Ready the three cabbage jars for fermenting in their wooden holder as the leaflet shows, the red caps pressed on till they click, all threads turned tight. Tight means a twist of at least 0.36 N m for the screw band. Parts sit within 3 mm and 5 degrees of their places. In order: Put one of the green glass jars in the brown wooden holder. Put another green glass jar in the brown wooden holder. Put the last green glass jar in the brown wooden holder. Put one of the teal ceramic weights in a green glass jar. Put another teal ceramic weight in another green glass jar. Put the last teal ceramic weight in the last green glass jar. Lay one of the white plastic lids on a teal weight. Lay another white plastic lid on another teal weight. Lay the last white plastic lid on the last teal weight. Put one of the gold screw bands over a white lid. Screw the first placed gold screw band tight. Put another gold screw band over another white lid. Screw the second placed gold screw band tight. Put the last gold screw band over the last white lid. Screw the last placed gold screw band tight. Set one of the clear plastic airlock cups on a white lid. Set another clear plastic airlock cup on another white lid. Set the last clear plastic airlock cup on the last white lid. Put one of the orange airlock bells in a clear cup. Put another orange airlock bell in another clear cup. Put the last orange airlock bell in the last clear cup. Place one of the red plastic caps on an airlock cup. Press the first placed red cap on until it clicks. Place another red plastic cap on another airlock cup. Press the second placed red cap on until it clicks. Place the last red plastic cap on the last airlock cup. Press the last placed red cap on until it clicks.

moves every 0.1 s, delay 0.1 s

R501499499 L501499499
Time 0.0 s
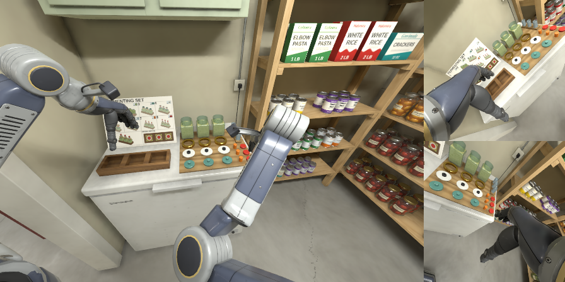C537 R536592343500600500512500599096t515488623i521606624m504606625r487607622l472604602e495590275 L431568346500600500488500401096t515512623i521394624m504394625r487393622l472396602e381562278 E507536

L500505496
L499514492
L496526487
L494537483
L493545480e493536471
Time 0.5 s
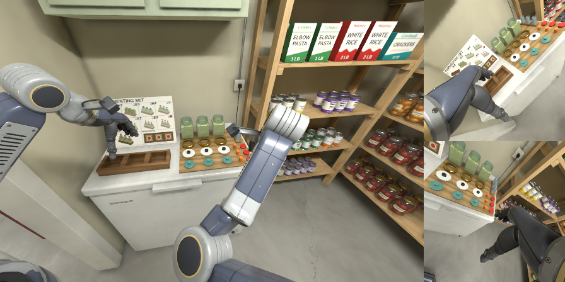C537 R536592343500600500512500599096t515488623i521606624m504606625r487607622l472604602e495590275 L430577342500600500488500401096t515512623i521394624m504394625r487393622l472396602e379568274 E507536

L494548478e495538466
R501500498 L494548478e500540466
L495548478e504541464
L496548478e508540462
L497548478e513540460
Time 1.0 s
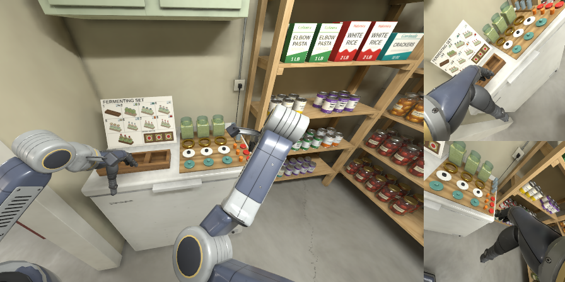C537 R536592343500600500512500599096t515488623i521606624m504606625r487607622l472604602e495590275 L426604331500600500488500401096t515512623i521394624m504394625r487393622l472396602e378590256 E507536

L498548478e519539458
L499548478e524536456
L501538482
L502523488
L501513494501501501500e528532493
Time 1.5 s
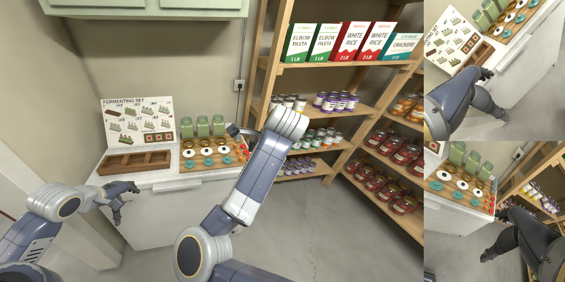C537 R536592343500600500512500599096t515488623i521606624m504606625r487607622l472604602e495590275 L425628321500600500488500401096t515512623i521394624m504394625r487393622l472396602e389610234 E507536

L500512495e554555504
L501512494e571559513
L502513492e575548516
L502513492e568533514
L501515492e566522513
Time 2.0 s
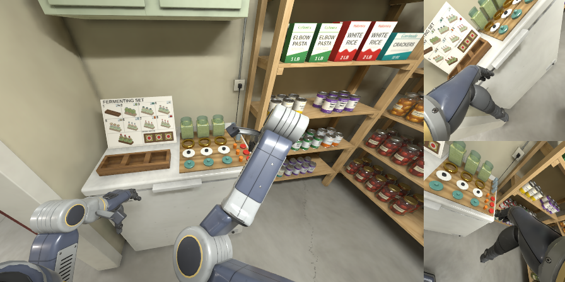C537 R536592343500600500512500599096t515488623i521606624m504606625r487607622l472604602e495590275 L425635318500600501487501401096t515512623i521394624m504394625r487393622l472396602e418634235 E507536

L501519490e575515515
L502523488499499500500
L503524488
L504528487e565490509
L505537483e561484500
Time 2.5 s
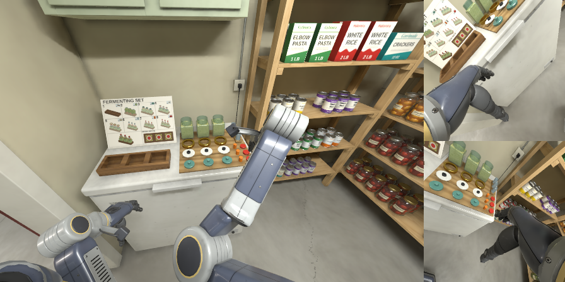C537 R536592343500600500512500599096t515488623i521606624m504606625r487607622l472604602e495590275 L425647313501600501488501401096t515512623i521394624m504394625r487393622l472396602e459640243 E507536

L507546479e554481490
L508549477e541481483
L508548477e532482485
L508547477e528483493
L509548478e523485497
